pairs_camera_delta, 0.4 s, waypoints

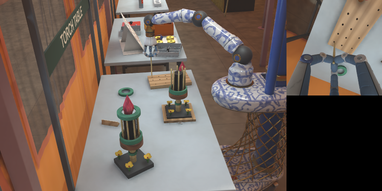R 54 -265 2116, 6 86 50, 4 50 -87, 3, tips 0 -10 132, 7 4 132, -8 5 132. Base. Camera 985, -6 -87 -49

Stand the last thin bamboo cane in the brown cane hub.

position x=+12 y=-12 z=-79 rotation rx=-0.8 ry=-13.1 rz=-7.6 grip=-3 thumb thumb_x=+0 thumb_y=+4 thumb_z=-2 index index_x=-6 index_y=-3 index_z=-4 middle middle_x=+6 middle_y=-3 middle_z=-4
